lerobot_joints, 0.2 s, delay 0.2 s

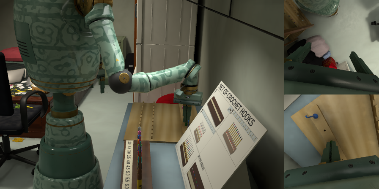R joints -2 29 18 96 72 -122 -4, 323 -477 57, 0 1 -100, -55 84 0, 3. L joints -7 3 -8 110 46 -125 53, 300 211 20, 0 0 -100, 0 100 0, 110. Torso joints 437. Base. Camera -597 -1326 566, 59 74 -31, 78 -62 2
{"right_j1.pos": -1.8, "right_j2.pos": 29.0, "right_j3.pos": 17.6, "right_j4.pos": 95.5, "right_j5.pos": 71.9, "right_j6.pos": -122.1, "right_j7.pos": -3.8, "right_grip.pos": 2, "left_j1.pos": -6.7, "left_j2.pos": 3.4, "left_j3.pos": -8.4, "left_j4.pos": 110.4, "left_j5.pos": 45.6, "left_j6.pos": -124.8, "left_j7.pos": 52.9, "left_grip.pos": 100, "t1.pos": 437.1, "forward.pos": 0.0, "left.pos": 0.0, "turn_left.pos": 0.0}

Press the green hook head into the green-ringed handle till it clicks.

{"right_j1.pos": -5.1, "right_j2.pos": 31.2, "right_j3.pos": 21.2, "right_j4.pos": 102.2, "right_j5.pos": 80.2, "right_j6.pos": -129.7, "right_j7.pos": 2.2, "right_grip.pos": 0, "left_j1.pos": -6.8, "left_j2.pos": 3.4, "left_j3.pos": -8.4, "left_j4.pos": 110.5, "left_j5.pos": 45.5, "left_j6.pos": -124.7, "left_j7.pos": 52.9, "left_grip.pos": 100, "t1.pos": 437.5, "forward.pos": 0.0, "left.pos": 0.1, "turn_left.pos": 0.0}
